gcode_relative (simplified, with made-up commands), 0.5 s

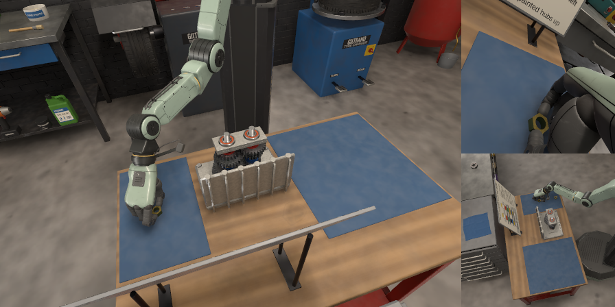R 724 -111 0, -1 -1 -100, 100 8 -1, 13, tips 22 33 129, 24 77 131, 8 52 90, -13 48 80. Base. Camera 1082 241 666, -68 -20 -70, -23 97 -6

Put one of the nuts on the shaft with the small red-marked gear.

G91 G1 X0.0 Y0.0 Z0.0 A0.0 B0.0 C0.0 S0.0
M100 (thumb) 0.6 5.7 -3.0
M100 (index) 0.8 -5.2 -3.0
M100 (middle) 0.1 -0.5 -7.3
M100 (ring) 0.0 0.1 -6.5
